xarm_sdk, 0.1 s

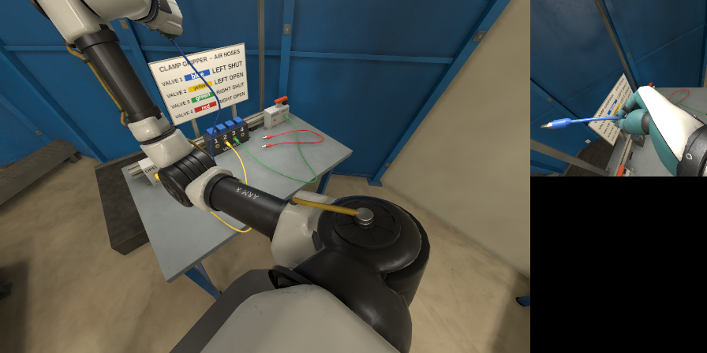R 618 -297 593, 88 0 -48, 0 -100 0, 0, tips 8 45 124, 17 47 124, 6 45 63, -10 43 56, -22 42 51. Base. Head -48 49. Camera 46 -61 688, 43 -49 -76, -74 -67 0
arm.set_servo_cartesian([617.8, -297.0, 592.5, 179.8, -61.6, 0.0])
arm.set_gripper_position(0)
arm.move_thumb(8.0, 45.3, 123.8)
arm.move_index(17.4, 47.2, 124.3)
arm.move_middle(6.3, 45.1, 63.1)
arm.move_ring(-9.8, 42.9, 55.6)
arm.move_little(-22.0, 41.7, 51.0)
base.move(0.0, 0.0, 0.0)
head.move(-48.1, 49.0)

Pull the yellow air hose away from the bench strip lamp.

arm.set_servo_cartesian([617.9, -297.0, 592.7, 179.8, -61.6, 0.0])
arm.move_thumb(16.1, 60.2, 118.8)
arm.move_index(20.2, 33.6, 118.5)
arm.move_middle(6.4, 44.9, 63.0)
arm.move_ring(-10.8, 42.6, 55.7)
arm.move_little(-21.6, 41.7, 51.1)
base.move(0.0, 0.1, 0.0)
